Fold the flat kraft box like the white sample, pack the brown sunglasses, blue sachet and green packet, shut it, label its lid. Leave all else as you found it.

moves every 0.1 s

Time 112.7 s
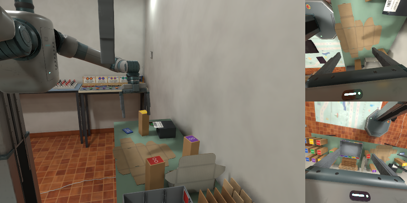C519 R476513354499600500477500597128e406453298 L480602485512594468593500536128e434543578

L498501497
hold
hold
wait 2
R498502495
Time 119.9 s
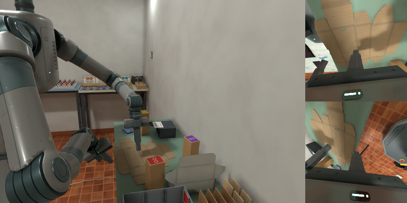C519 R451651452527579555418549470000e439579329 L484649473511594468594500534000e432569561

R494509500502500496500 L499526500
R494509500502500496500 L499518499
R494510500502500496500 L499510499
R494510500502500496500 L498506498
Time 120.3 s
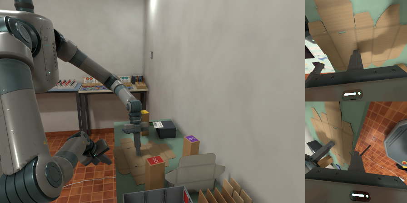C519 R448653453531576557421554471000e435582329 L484655473512594468594500534000e430571559

R494510500502501496500 L493506496
R495510500502501496500 L487506494
R495510500502501495500 L481506492
R495508500501500495500 L478506491
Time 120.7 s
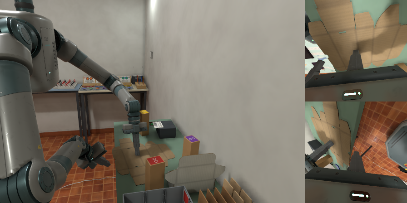C519 R447657453535573558423558472000e430585329 L482655473513594469594499534000e429572560

R494507499501500496500 L479507492e490501510
R496506499 L483507493e491500510
R497505499501500499500 L487507495
hold
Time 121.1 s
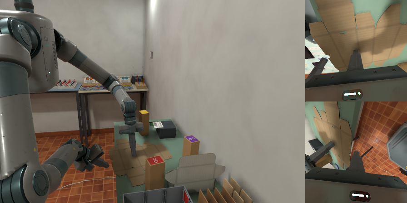C519 R445659453537572559425561473000e426587329 L478655471513594468594498534000e428573560

hold
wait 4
R500500499
hold
hold
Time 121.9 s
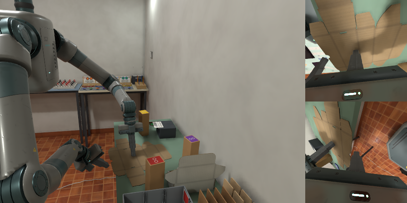C519 R445658454537572559426561473000e426587329 L477655471513594468594498534000e428573560

hold
R506506503 L495509497
R511510506500499499500 L495511497
R513508507 L495512497
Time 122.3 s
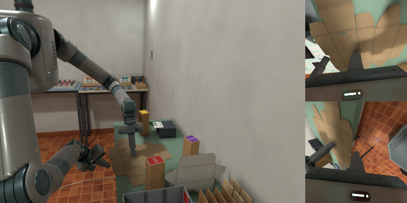C519 R447660455537571559426562472000e427587330 L477655471513594468594498534000e428573560

R509501503500499500500
R505493501
R503488499
R505483500
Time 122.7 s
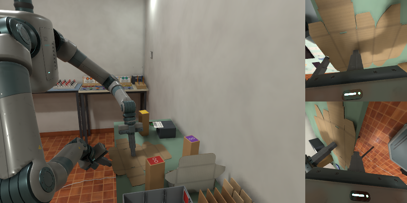C519 R449657456536572559426561472000e430587331 L477655471513594468594498534000e428573560

R507480501
R511477502
R514476504
R518479505e524498517
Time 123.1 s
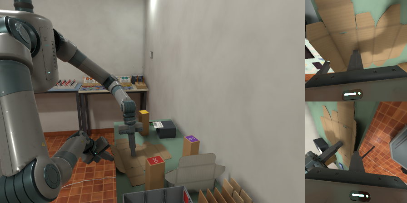C519 R452650457536572559426561472000e433584331 L477655471513594468594498534000e428573560

R520485506e526498520
R522491507499500504500e532496524
R523495507497500509500e539492528
R524501508494500515500
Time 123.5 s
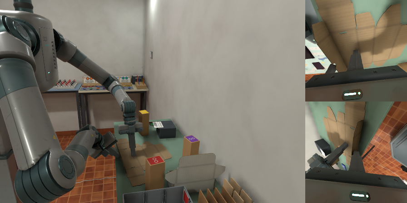C519 R459646460531575558422555470000e442581333 L477655471513594469594498534000e428573560

R522505507492500519500
R519508506491500520500
R515509504492500519500
R512509502493500516500
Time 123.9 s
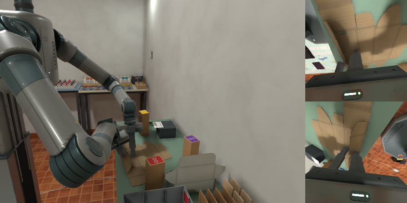C519 R465648462512585551412533466000e457574340 L477655471513594468594498534000e428573560

R509508501495501513500
R506506500497501508500
R503503499
R499493496501500495500
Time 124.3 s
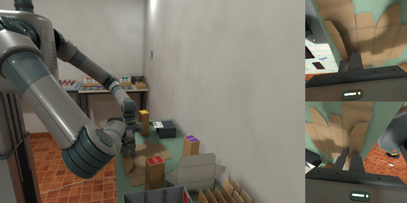C519 R466649463504588548409523465000e463570344 L477655471513594468594498534000e428573560

R497483493504500489500
R498474487504500489500
R498472481503501493524
R496479477
